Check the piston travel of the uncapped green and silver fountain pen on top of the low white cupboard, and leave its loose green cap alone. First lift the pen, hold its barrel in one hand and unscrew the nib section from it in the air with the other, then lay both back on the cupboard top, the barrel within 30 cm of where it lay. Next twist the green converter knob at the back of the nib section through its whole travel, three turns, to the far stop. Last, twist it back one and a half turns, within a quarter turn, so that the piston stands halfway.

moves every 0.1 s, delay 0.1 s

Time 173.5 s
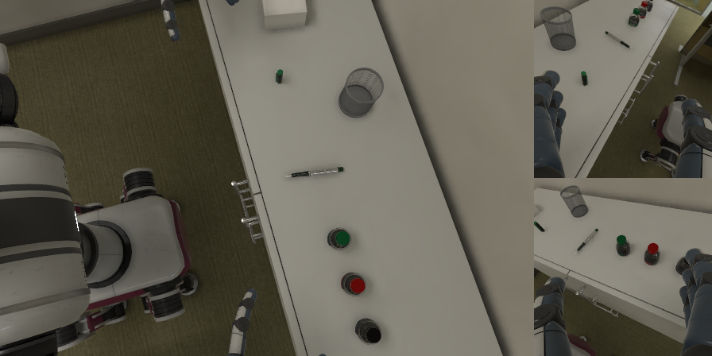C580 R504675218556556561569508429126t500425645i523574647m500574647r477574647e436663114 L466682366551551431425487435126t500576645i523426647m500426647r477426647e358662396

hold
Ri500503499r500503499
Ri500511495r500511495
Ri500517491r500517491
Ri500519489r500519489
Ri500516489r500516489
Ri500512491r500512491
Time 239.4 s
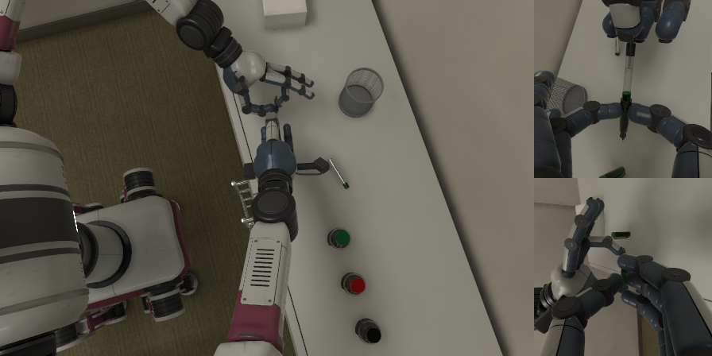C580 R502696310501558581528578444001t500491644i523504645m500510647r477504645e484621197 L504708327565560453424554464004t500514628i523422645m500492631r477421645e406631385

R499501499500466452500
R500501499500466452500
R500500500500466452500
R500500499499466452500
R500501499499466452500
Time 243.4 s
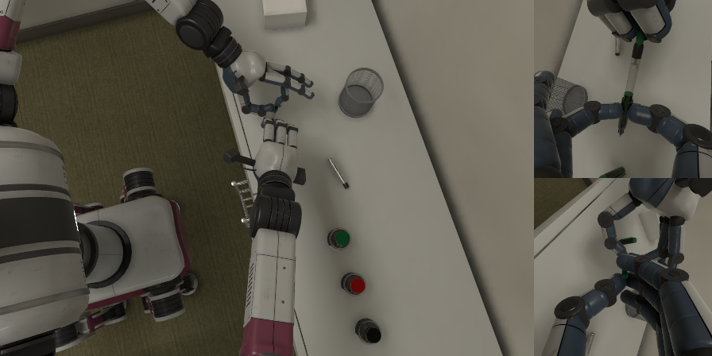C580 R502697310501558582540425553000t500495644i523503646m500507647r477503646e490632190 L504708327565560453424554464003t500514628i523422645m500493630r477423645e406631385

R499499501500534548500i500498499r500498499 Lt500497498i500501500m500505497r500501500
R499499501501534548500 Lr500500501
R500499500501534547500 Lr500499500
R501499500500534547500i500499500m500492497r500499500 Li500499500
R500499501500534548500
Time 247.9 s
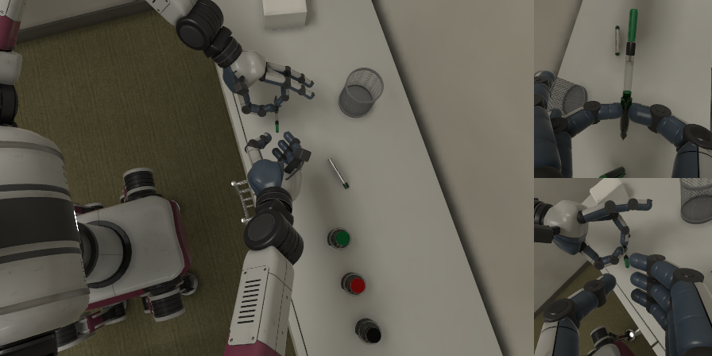C580 R501689301501558581593530477015t500483645i523515647m500516647r477515647e483619186 L504708327565560453424554464004t500514629i523422645m500493630r477422645e406631385

R500500499500481475500
R500500500500493491500
R500500500
hold
R500501500500498497500i500499500m500499500r500499500
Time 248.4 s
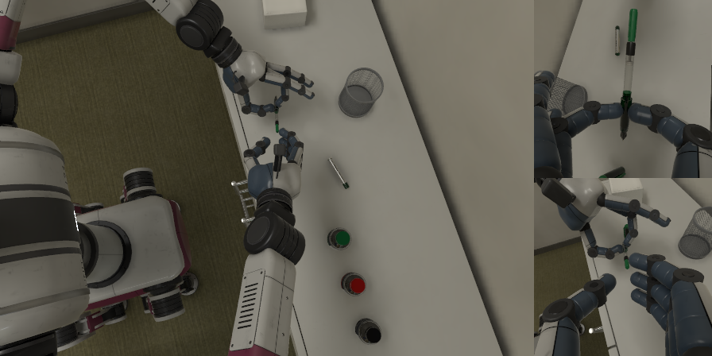C580 R502690301501558582600500499015t500483645i523515647m500516647r477515647e484621184 L504708327565560453424554464004t500514629i523422645m500493630r477422645e406631385

R500502503500488482500
R501504505500476467500
R501505507500470459500e509518500
R502506506500469457500e509520498
R502505506500469457500
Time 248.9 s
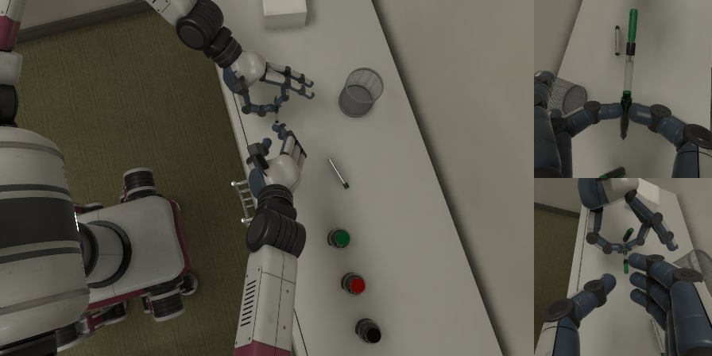C580 R502692303500558582583454532014t500483645i523514647m500515647r477515647e486626184 L504709327565560453424554464004t500514629i523422645m500493630r477422645e406631385

R501504506500469457500i500501500
R501505506501469457500
R502505505501469457500
R502504505501469457500
R501502505501469456500
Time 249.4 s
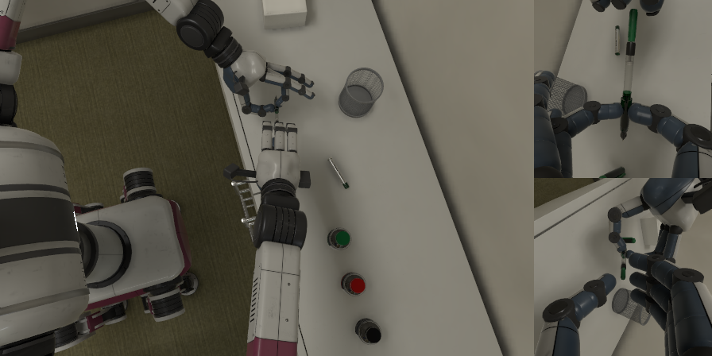C580 R503694306499557582499418557014t500483645i523515647m500515647r477514647e490637183 L504708327565560453424554464004t500514629i523422645m500493630r477422645e406631385

R501503505501470456500
R501503505501470457500e505521500
R501502504500469457500e505522500
R502502503500469457500
R501501504501469456500
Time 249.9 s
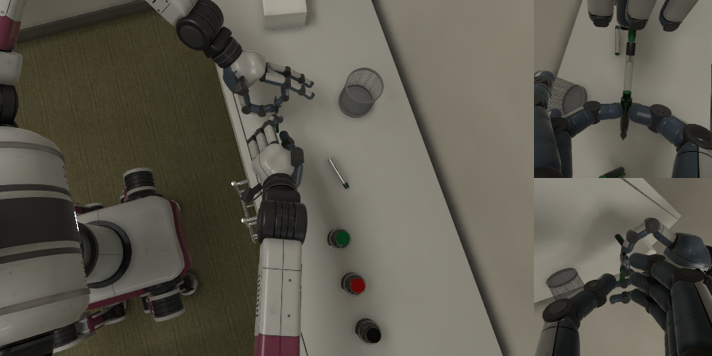C580 R503695308499558582417454531014t500483645i523515647m500515647r477514647e493648183 L504709327565560453424554464004t500514629i523422645m500493630r477422645e406631385

R500501504502469456500
R500501503501470456500
R500501501501472460500e501511500
R500499501501482474500
R500500500500493490500
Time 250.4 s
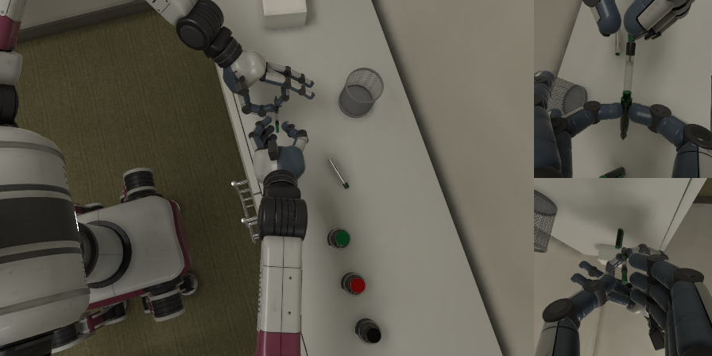C580 R503696310498557582405526480014t500483645i523515647m500515647r477514647e494654184 L504708327565560453424554464004t500514629i523422645m500493630r477422645e406631385

R500500500
hold
hold
R499501499
hold
hold
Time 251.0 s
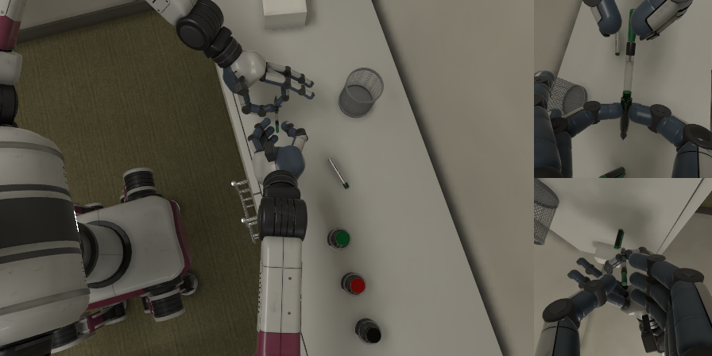C580 R503696310499557582407530477014t500483645i523515647m500515647r477514647e494655184 L504708327565560453424554464004t500514629i523422645m500493630r477422645e406631385

R500500500
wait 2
Rt500504501i500495500m500494500r500495500
hold
Rt500505500i500495500m500494500r500495500
Rt500506500i500495500m500494500r500495500
Rt500506500i500495500m500494500r500495500
Rt500501500i500494500m500499499r500495500
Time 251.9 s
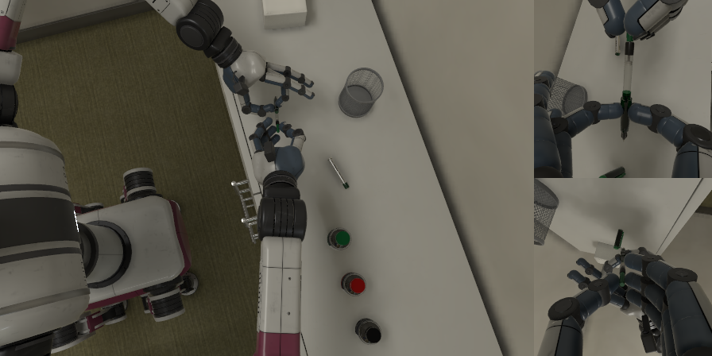C580 R503696310499557582407530478004t500488645i523510647m500509647r477509647e494655183 L504708327565560453424554464004t500514629i523422645m500492630r477422645e406631385

Rt500503498i500499499m500496498r500499499
Rt500506497i500499499m500494497r500499499
Rt500509496i500499498m500492497r500498498
hold
R500500500500503504500i500498499m500491497r500498499
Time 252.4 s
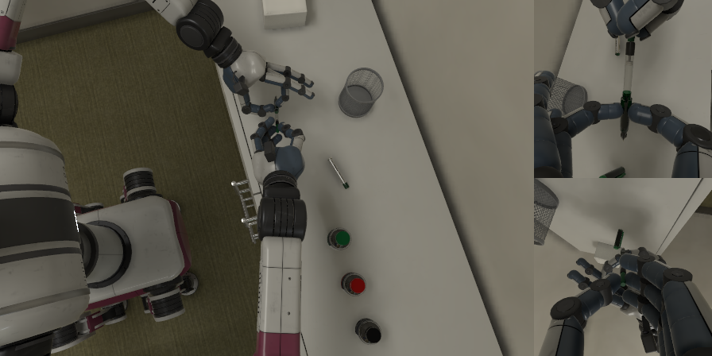C580 R503696310499557582407530478002t500490645i523505646m500509648r477505646e494655183 L504708327565560453424554464004t500514629i523422645m500493630r477422645e406631385

R500500500500507510500
R500500499500515522500
R500501499499525536500e499495500
R500501499499531545500
R500501500499534548500
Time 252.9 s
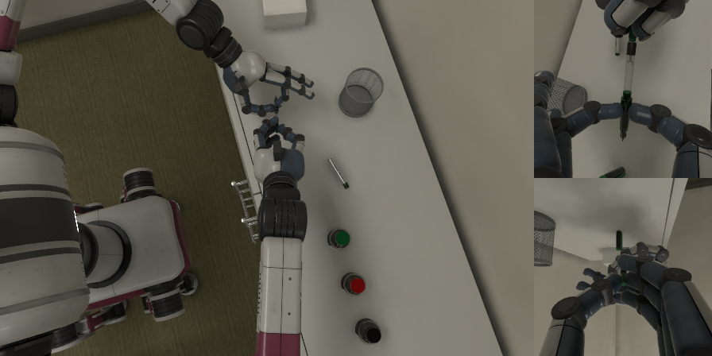C580 R503696309498557582400499499001t500490645i523504645m500509648r477503645e494653183 L504708327565560453424554464004t500514629i523422645m500493630r477422645e406631385

R500501500499534548500
R499501500499534548500e498485502
R499501499499534549500
R499500499499533549500
R499500500499533548500
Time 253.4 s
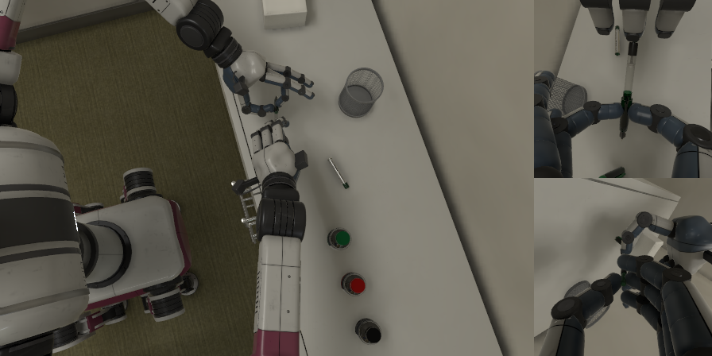C580 R503697309499557582453427550001t500490645i523504645m500509648r477503645e493645185 L504708327565560453424554464004t500514629i523422645m500493630r477422645e406631385

R499500500498534548500
R499500500498534548500
R499500500499534548500
R499500500499534548500
R499499500499533548500
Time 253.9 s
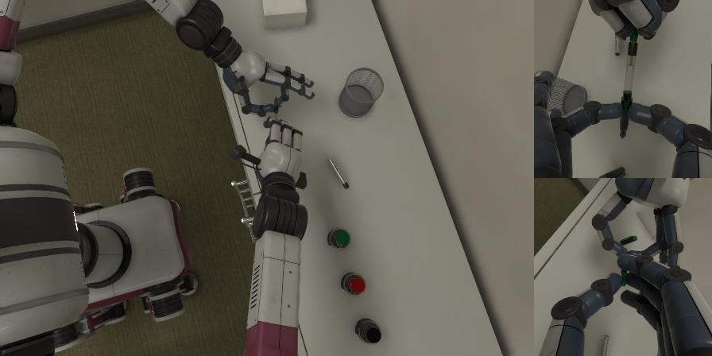C580 R502696309499557582556432548001t500490645i523504645m500509648r477503645e490634189 L504708327565560453424554464004t500514629i523422645m500493630r477422645e406631385

R499499501499533548500m500490496
R500499501499534548500
R500500500499534548500
R500499500499533548500
R500499500499533548500
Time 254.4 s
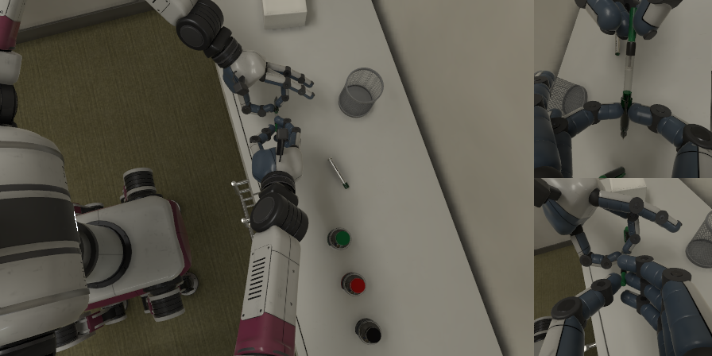C580 R502696309499557582599509495001t500490645i523504645m500509648r477503645e488627192 L504708327565560453424554464004t500514629i523422645m500493630r477422645e406631385

R500499501499534548500
R500499501499534548500
R501499500499533548500
R501500500499533548500e498496504
R501500500499534548500
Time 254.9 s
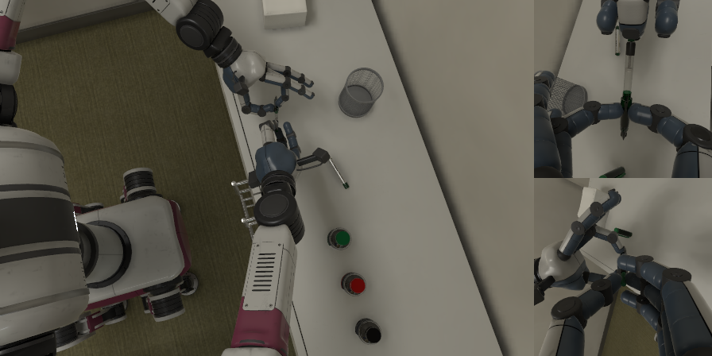C580 R502696310498557582538576447001t500490645i523504645m500509648r477503645e485623195 L504708327565560453424554464004t500514629i523422645m500493630r477422645e406631385

R501500500499534548500
R501499500499534548500
R501500500499534548500
R501500500499533548500
R501501500499533548500
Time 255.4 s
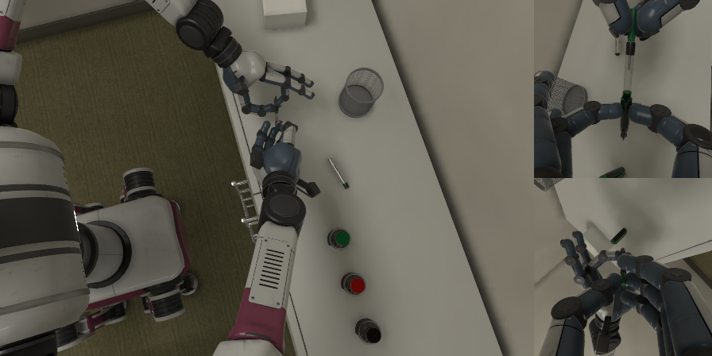C580 R503696310499557582436562455001t500490645i523504645m500509648r477503645e483619199 L504708327565560453424554464004t500514629i523422645m500493630r477422645e406631385

R500501500499534548500
R500501499499526537500
R500500499499513518500
hold
R500500500
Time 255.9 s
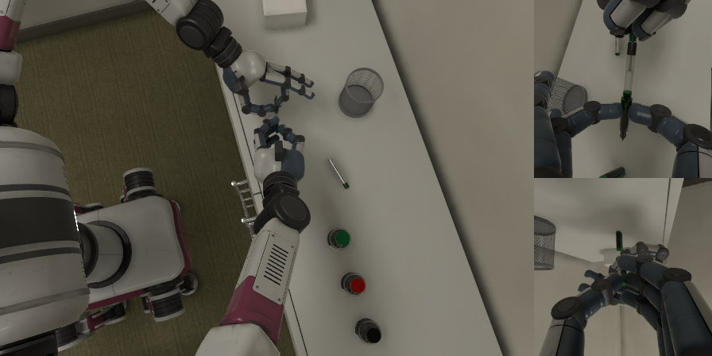C580 R503696309498557582400502497001t500490645i523504645m500509648r477503645e480614204 L504708327565560453424554464004t500514629i523422645m500493630r477422645e406631385

Rt500506497m500489495
Rt500503499m500494498
Rt500501500m500500501
R500500500500499498500t500499500i500502500m500502500r500502500
R500500500501497497500t500497500i500503500m500503500r500503500
R500500500501490486500t500496499i500505500m500504499r500505500
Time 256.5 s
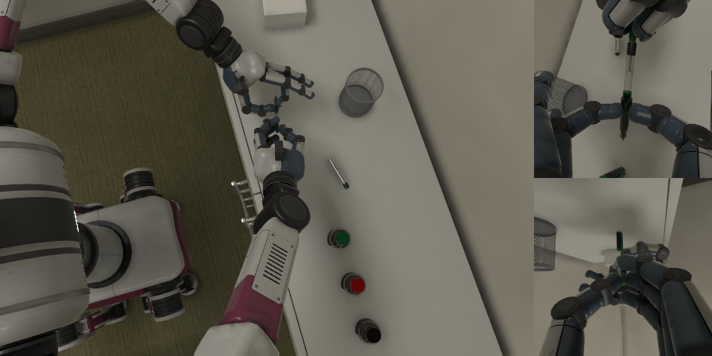C580 R503696309499558582400503496004t500489645i523504645m500511649r477503645e480614204 L504708327565560453424554464004t500514629i523422645m500493630r477422645e406631385

R500500500501478469500t500494500i500507501m500506499r500508501
R500499501501470456500t500496500i500507501m500504499r500508501
R500499501501467452500i500506501m500502499r500506501
R499500500501466452500i500504501m500500499r500504501
R499499500501466452500m500499500
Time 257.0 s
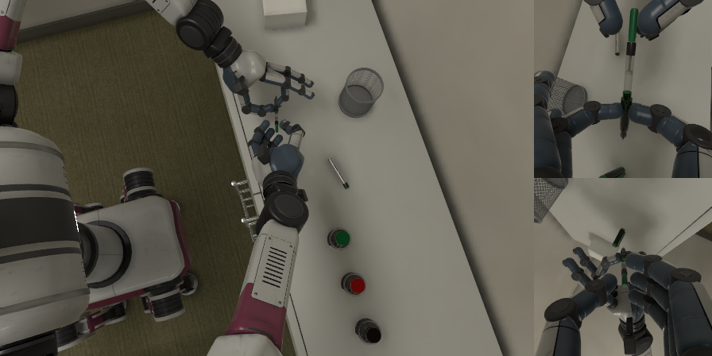C580 R503696310499557582426555460014t500484645i523512646m500516647r477512646e483618200 L504708327565560453424554464004t500514629i523422645m500493630r477422645e406631385

R500500500501467452500
R499500500501466452500
R499500500501466452500
R499500500501466452500
R499500500501466452500
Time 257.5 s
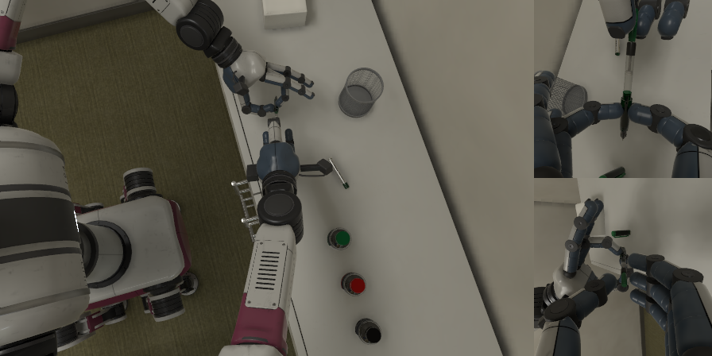C580 R503696310498558582526579445014t500484645i523514646m500515647r477514646e485622196 L504708327565560453424554464004t500514629i523422645m500493630r477422645e406631385

R499501499502466452500e506513491
R499501499502466452500
R500501499501467452500
R500501500501474462500
R500500500501487481500
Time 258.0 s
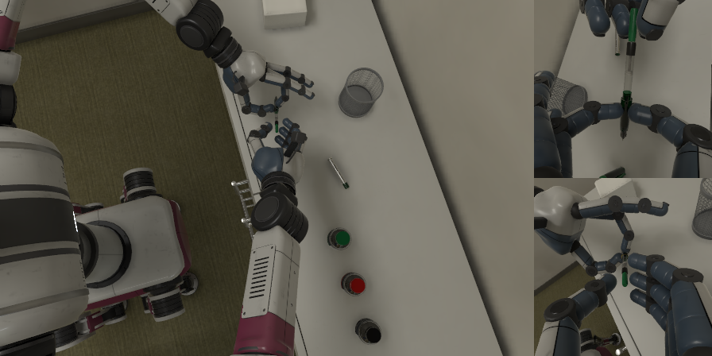C580 R502696309498557582597519488014t500484645i523514646m500515647r477514646e487627192 L504708327565560453424554464004t500514629i523422645m500493630r477422645e406631385

hold
R500500500
hold
hold
R500499501
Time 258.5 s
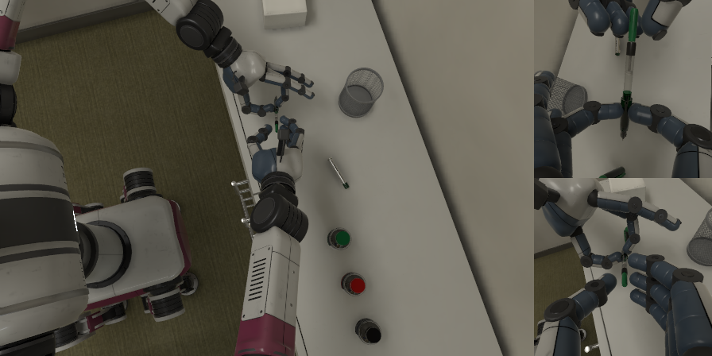C580 R502696309499557582600503500014t500484645i523514646m500515647r477514646e488628192 L504708327565560453424554464004t500514629i523422645m500493630r477422645e406631385

hold
hold
hold
Rt500504500i500497501m500495500r500497501
Rt500505500i500496501m500494500r500496501
Rt500505500i500495500m500494500r500495500
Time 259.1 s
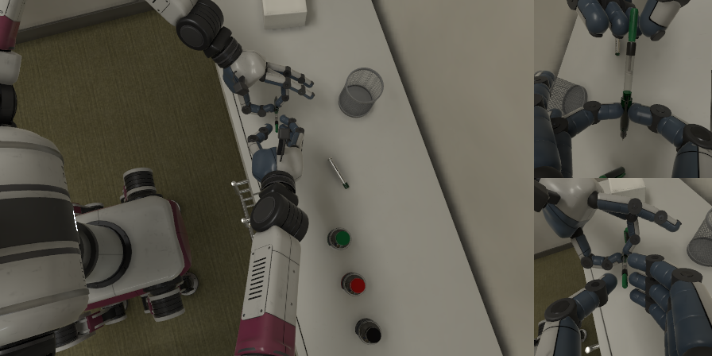C580 R502696310499557582600503500010t500485645i523513647m500513647r477513647e488628192 L504708327565560453424554464004t500514629i523422645m500493630r477422645e406631385

Rt500505500i500494500m500494500r500494500
Rt500505500i500494500m500494500r500494500
Rt500501500i500497500m500498499r500497500
Rt500504498i500499499m500496498r500499499
Rt500507496i500499498m500495497r500499498
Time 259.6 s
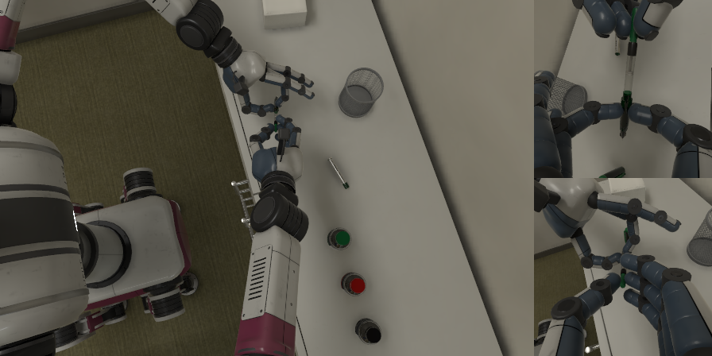C580 R502696310499557582600503500003t500489646i523506647m500509648r477506647e488628192 L504708327565560453424554464004t500514629i523422645m500493630r477422645e406631385

R500500500500500501500t500509496i500498498m500493497r500498498
R500500500499504507500
R500500500499511515500i500498500m500491497r500498500
R500499501499520528500
R500499501499527539500i500499500r500499500
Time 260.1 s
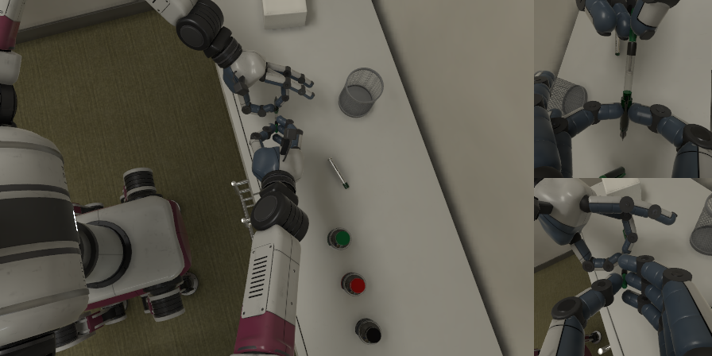C580 R502696310499558582598519489001t500491644i523504645m500510648r477504645e487627193 L504708327565560453424554464004t500514629i523422645m500493630r477422645e406631385

R501499500499531544500m500490496
R501499500499532545500
R501499500499532545500
R501499500499532545500
R501500500499532546500e498496504
